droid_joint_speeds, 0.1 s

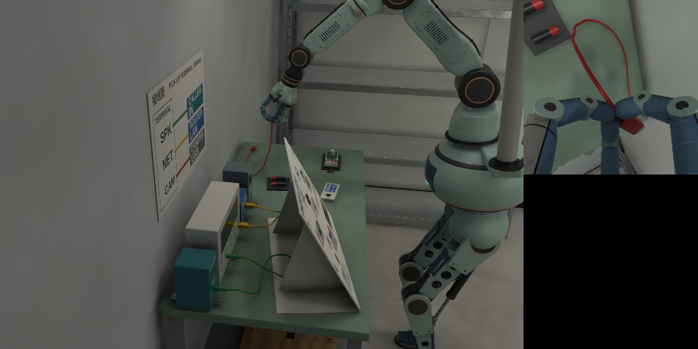R joints 3 33 94 3 25 39, 616 -31 185, 37 -1 -93, 66 -70 26, 1, tips 0 -4 131, 10 7 132, -8 4 130. Torso joints 297. Base. Camera 375 1609 797, 15 -89 -44, -99 -17 1

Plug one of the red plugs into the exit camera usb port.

[-0.33, -0.38, 0.28, -0.66, -0.17, 0.29, 1.00, 0.000, 0.000, 0.000, 0.000, 0.000, 0.000, 0.000, 0.000, 0.000, 0.000, 0.000, 0.000, 0.00]
